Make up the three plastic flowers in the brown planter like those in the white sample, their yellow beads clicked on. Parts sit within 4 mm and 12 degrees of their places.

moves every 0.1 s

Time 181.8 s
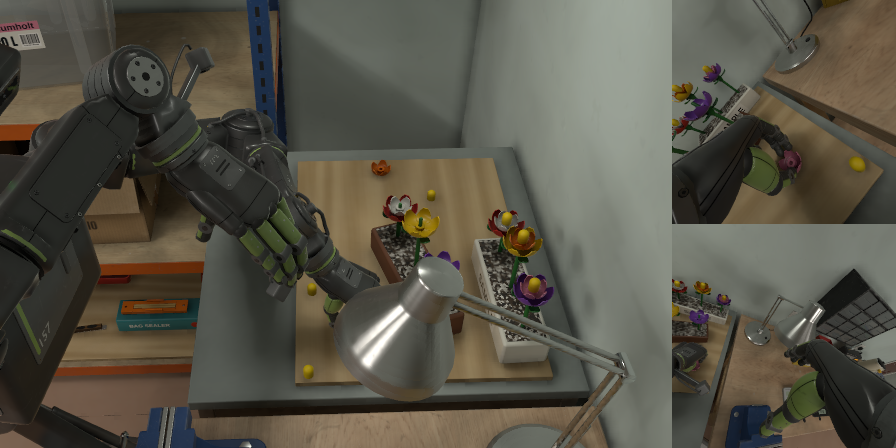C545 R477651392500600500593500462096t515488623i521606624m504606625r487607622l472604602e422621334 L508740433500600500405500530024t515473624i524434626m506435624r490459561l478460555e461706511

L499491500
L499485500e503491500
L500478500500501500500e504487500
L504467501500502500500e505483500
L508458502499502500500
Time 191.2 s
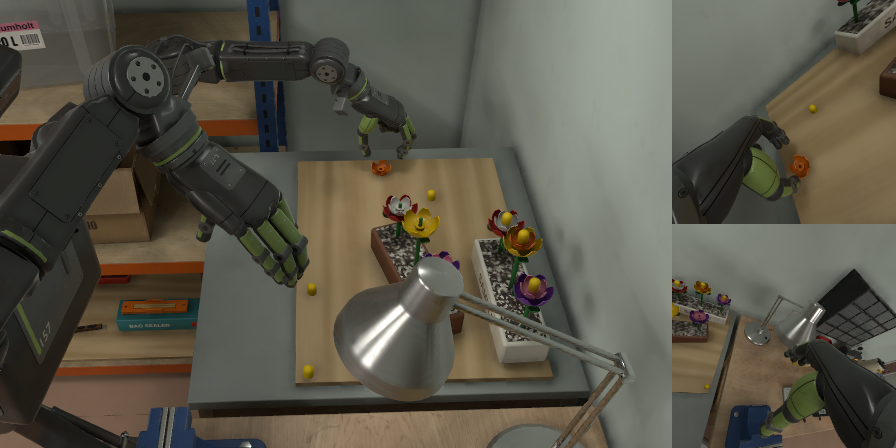C545 R477651392500600500593500462096t515488623i521606624m504606625r487607622l472604602e422622334 L524732536501600500400501498049t515485624i524421625m506421625r490460566l478461559e425690544

hold
hold
L498504499
L498509499
L498514499
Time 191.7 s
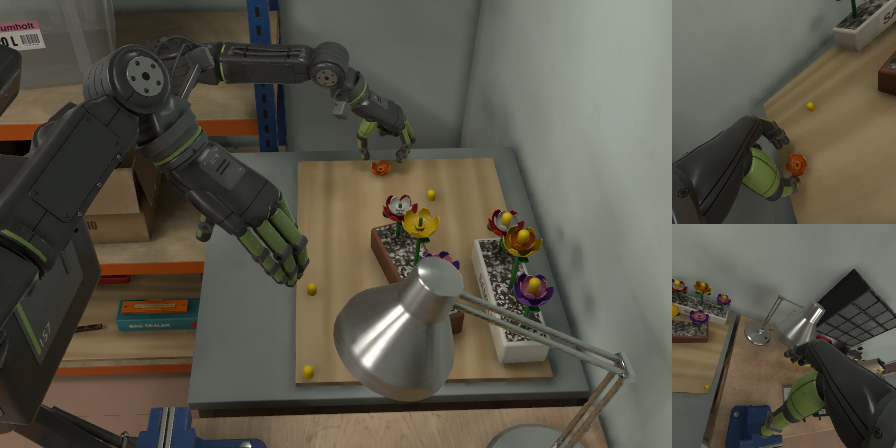C545 R477651392500600500593500462096t515488623i521606624m504606625r487607622l472604602e422622334 L524735536500600500400500498049t515485624i524421625m506421625r490460566l478461559e425691545

L498515499
L498512499
L499507499
L499503499
hold
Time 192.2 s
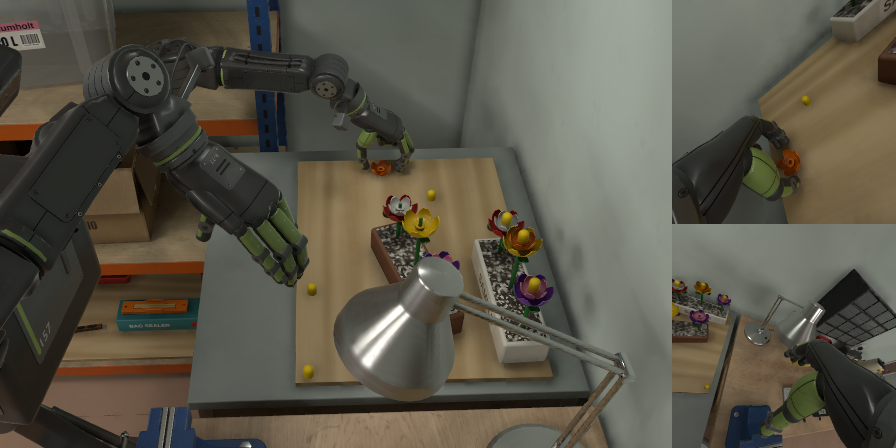C545 R477651392500600500593500462096t515488623i521606624m504606625r487607622l472604602e422622334 L524740536500600500400500498049t515485624i524421625m506421625r490460566l478461559e424692545

hold
Lt500493500i500506500m500506500
Lt500487500i500512500m500512500
Li500512500m500512500
Lt500490500i500512500m500512500
Lt500491500i500512500m500509500
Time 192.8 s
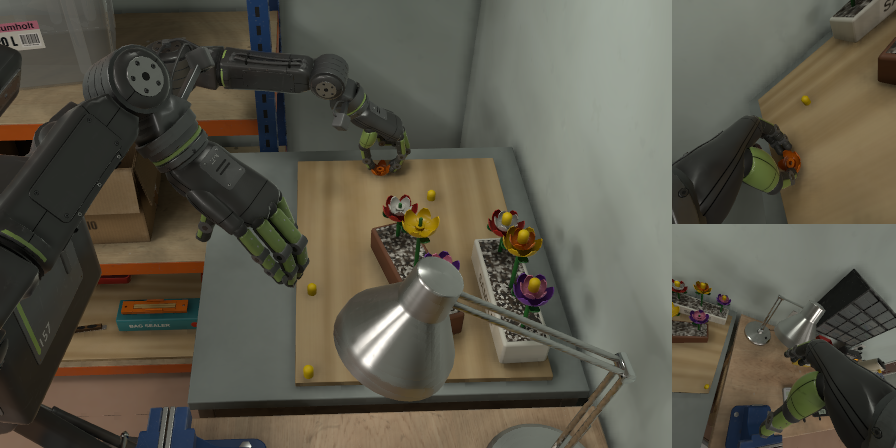C545 R477651392500600500593500462096t515488623i521606624m504606625r487607622l472604602e422622334 L524740536500600500400500498025t515474624i524434626m506433626r490460566l478461559e424692545

Lt501500500i500500499m500501500
Lt501496498i499500499m500501498r500500498l500500499
Lt502495498i499499499r500500497l501500497
Lt501491499i499504500m500505499
Lt501492499r500500497l501499498
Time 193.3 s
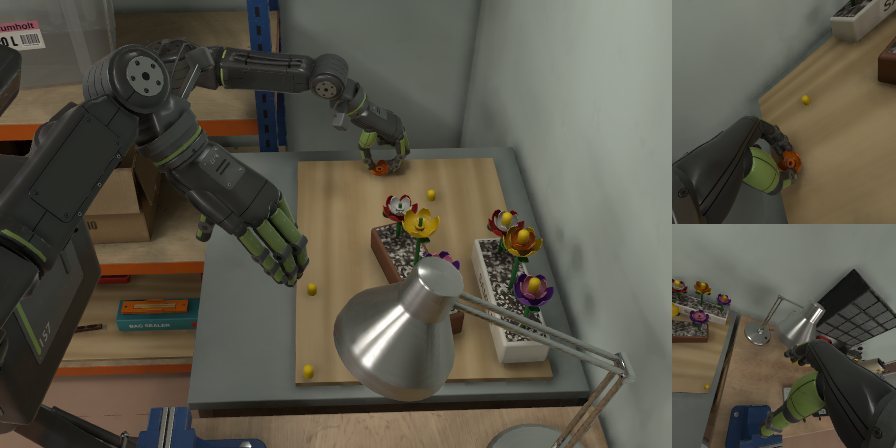C545 R477651392500600500593500462096t515488623i521606624m504606625r487607622l472604602e422622334 L523740536500600500400500498024t515474624i524435626m506434625r490460563l479461557e424692545

Lr500500497l500499498
hold
Lr500499498l500499498
L499498499
L499495499
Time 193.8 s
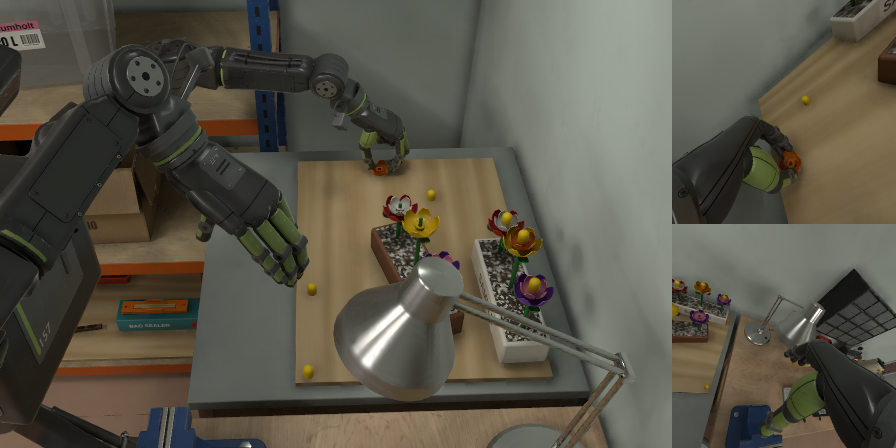C545 R477651392500600500593500462096t515488623i521606624m504606625r487607622l472604602e422622334 L523740536500600500400500498024t515474625i524435626m506435626r490459560l479459554e424692545

L499491499
L499483499
L499474497
L501464490500502500500
L502459481501504501500
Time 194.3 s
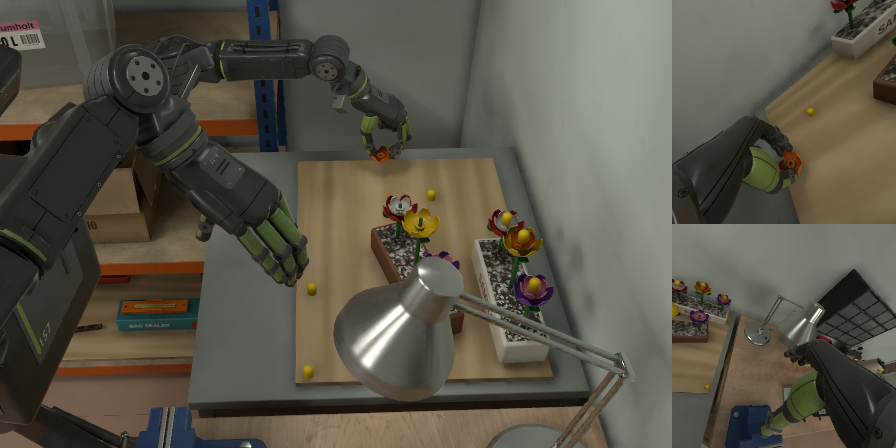C545 R477651393500600500593500462096t515488623i521606624m504606625r487607622l472604602e422622334 L524728534500600500400500500024t515474625i524436626m506435626r490459560l479459553e425690544

L503459472501506501500
L505462465500507501500
L505465461500509501500
L505468458500510501500
L505470457500510501500
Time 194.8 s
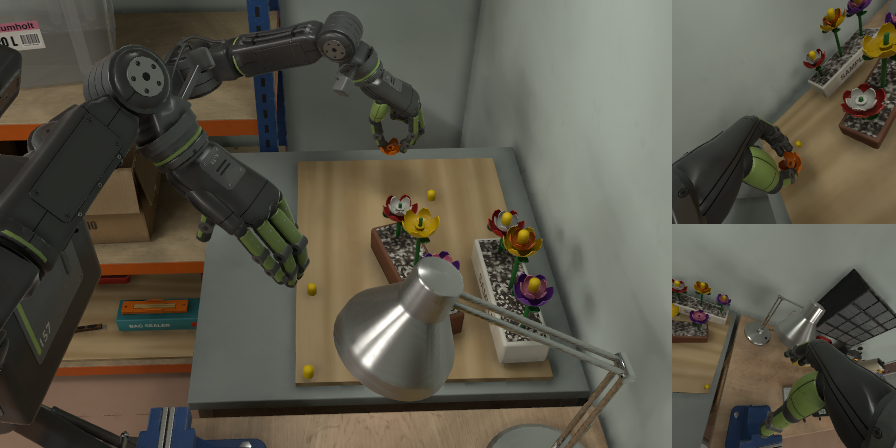C545 R477651392500600500593500462096t515488623i521606624m504606625r487607622l472604602e422622334 L527709514498600501401498515024t515474625i524436626m506435626r490459560l479459553e436689539

L506471456500510501500
L506473455501511501500
L506474454501511502500
L505475454500511502500
L505476453500511501500
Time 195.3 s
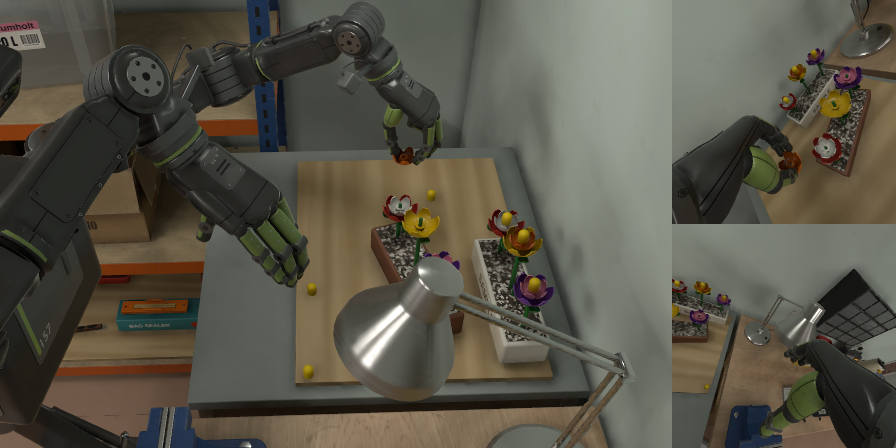C545 R477651392500600500593500462096t515488623i521606624m504606625r487607622l472604602e422622334 L530697493496600502406495533024t515474625i524436626m506435626r490459560l479459553e451685528

L505477453500510501500
L506477453500509501500
L506478453500509501500e521484470
L505481455500508501500
L504485460500506500500
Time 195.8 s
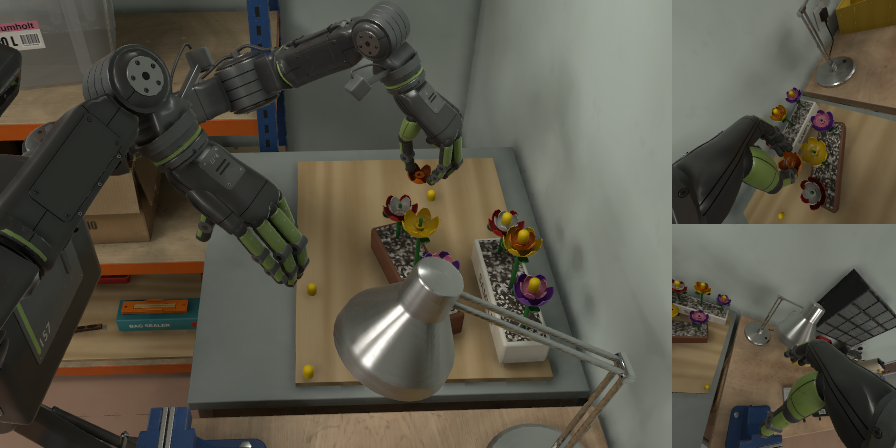C545 R477651392500600500593500462096t515488623i521606624m504606625r487607622l472604602e422621334 L534685466494600503414493550024t515474625i524436626m506435626r490459560l479459553e464677512

L503491468500504500500t500492498i500503499m500504499r499499499
L501499481
L499506493500501500500
L499506499
hold
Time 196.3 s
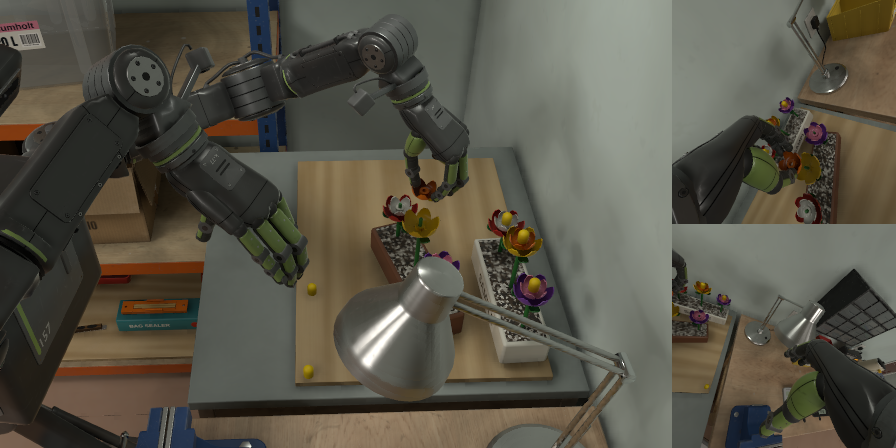C545 R477651392500600500593500462096t515488623i521606624m504606625r487607622l472604602e422621334 L535686459494600504415493552024t514474625i524436626m507435626r490458559l479459553e467677506

hold
hold
hold
L498504500500499499500
L498511500499499499500
L498518501498499499500
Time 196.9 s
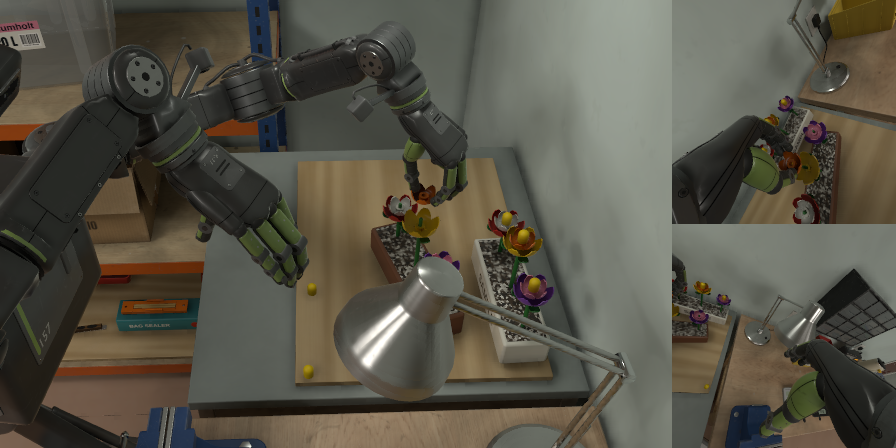C545 R477651392500600500593500462096t515488623i521606624m504606625r487607622l472604602e422621334 L535689460495600503415494552024t514474625i524436626m507435626r490458559l479459553e466679508

L499522500498498499500
L499519500
L498512499
L498505499
hold
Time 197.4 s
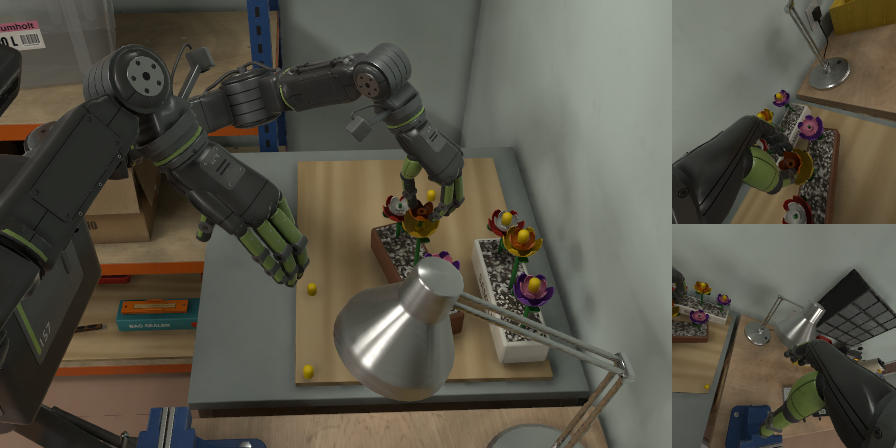C545 R477651392500600500593500462096t515488623i521606624m504606625r487607622l472604602e422621334 L535697460495600501414495550024t514474625i524436626m507435626r490458559l479459553e465684511

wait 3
L499499499
L499500499500501500500
L499502499
L499502499
L499501499
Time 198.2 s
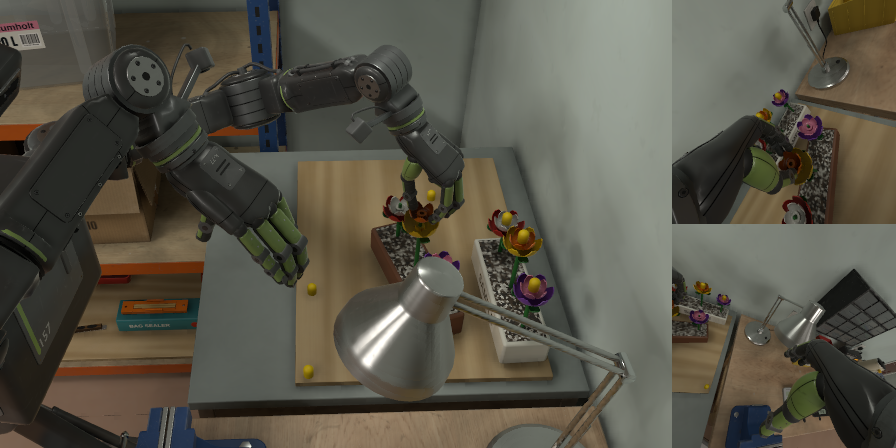C545 R477651392500600500593500462096t515488623i521606624m504606625r487607622l472604602e422621334 L535698460495600501414495551024t514474625i524436626m507435626r490458559l479459553e464685511

L499501499t502492498m500504498
L498502499
L498502499
L499502499
L499502499
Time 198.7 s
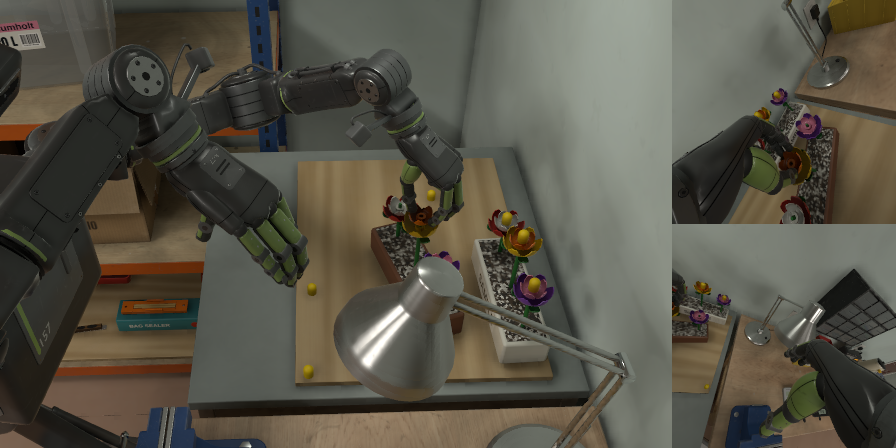C545 R477651392500600500593500462096t515488623i521606624m504606625r487607622l472604602e422621334 L535700460495600501414495551024t515474625i524436626m507435626r490458559l479459553e464686511

L499503499
L499503499
L498502499
L498501499
hold
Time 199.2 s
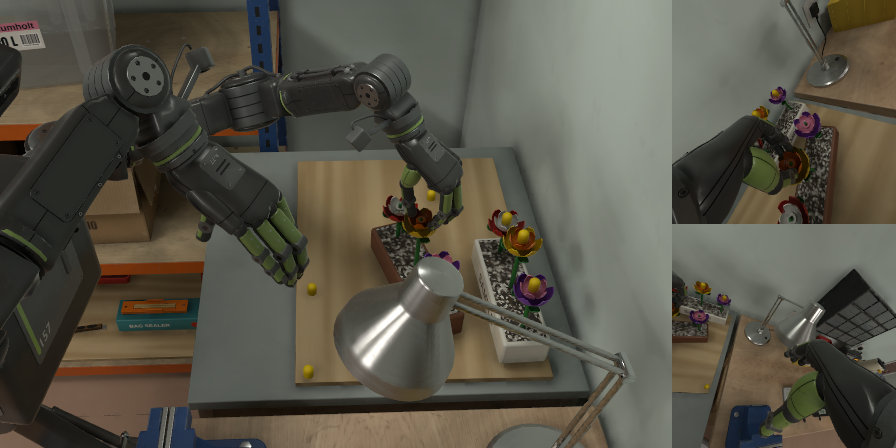C545 R477651392500600500593500462096t515488623i521606624m504606625r487607622l472604602e422621334 L535701460495600501414495551024t515474625i524436626m507435626r490458559l479459553e464687512

hold
hold
Lt500496499i500501499m500502499
Lt500501500i500501500m500501500
Lt500502500i500498500m500498500
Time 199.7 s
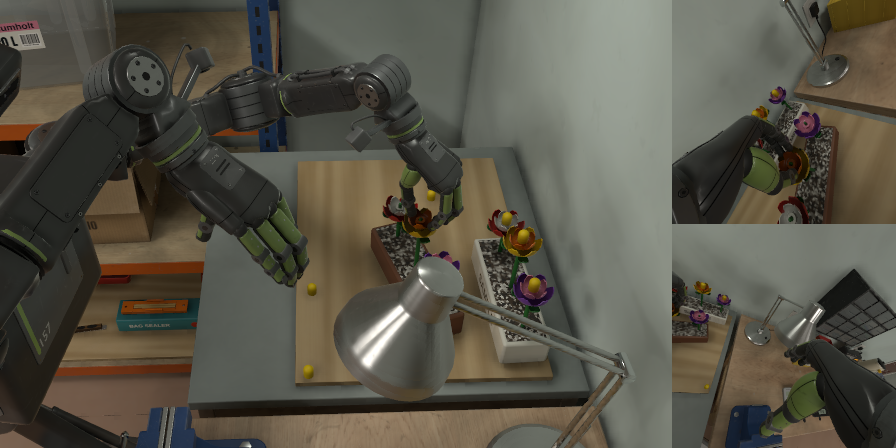C545 R477651392500600500593500462096t515488623i521606624m504606625r487607622l472604602e422621334 L535701460495600501414495551025t515475625i524436625m507435625r490458559l479459553e464687512

Lt500504500i500495500m500495500
Lt500504500i500495500m500495500
Lt500501500i500495500m500496500r500500502l500500502
Lr500500503l500501504
Li499499500r500500503
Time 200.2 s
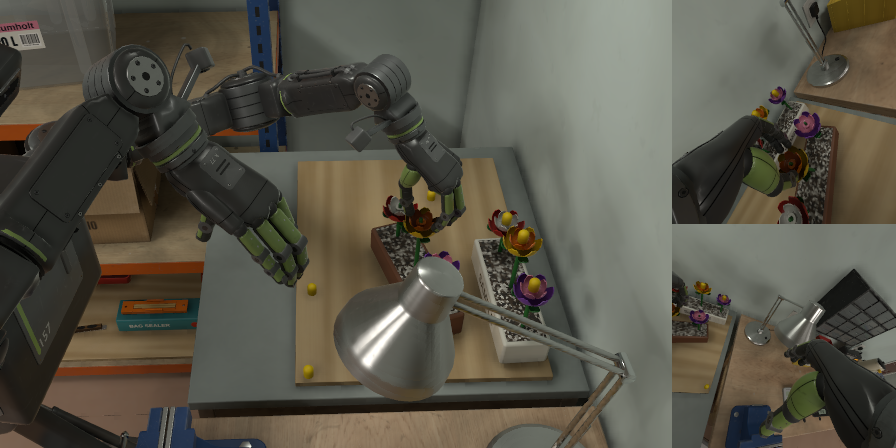C545 R477651392500600500593500462096t515488623i521606624m504606625r487607622l472604602e422621334 L535701460495600501414495551034t515478625i524429626m507429626r490458562l478460556e464687512

L499496499t500499500r500500502l501502503
L499490499r500500502l501501503
L500486505m500501500l500500502
L502485515500499500500r500500501l500500501e499490503
L505490529500497500500t500499500i500501500r500501501e494493509
